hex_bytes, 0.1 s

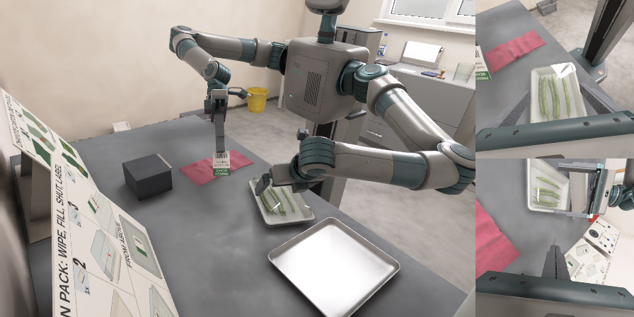R -33 424 765, 9 65 -76, 8 -76 -64, 0. L 149 513 697, -13 79 60, 98 0 21, 128. Base. Camera 567, 2 51 86, 100 -4 0

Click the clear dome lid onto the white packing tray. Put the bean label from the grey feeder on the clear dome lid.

8DD82F85480680E7E1FFF83C7FC79D800800800000800800800
